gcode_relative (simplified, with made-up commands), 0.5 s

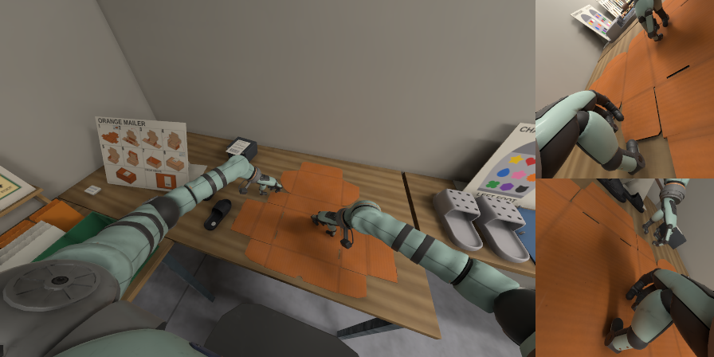R 480 -35 820, 0 0 -100, 46 89 -1, 20, tips 13 17 90, 14 61 91, 5 37 62. L 569 192 835, 6 -10 -99, -47 88 -11, 20, tips 13 -17 91, 14 -62 91, 5 -36 63. Base. Camera 110 29 1426, 65 25 -71, 33 -94 -2

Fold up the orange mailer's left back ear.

T1 G91 G1 X-0.1 Y-0.3 Z-6.0 A-0.4 B0.1 C0.0 S20.1
T2 G91 G1 X1.7 Y-3.5 Z-16.1 A1.2 B1.0 C0.0 S20.1
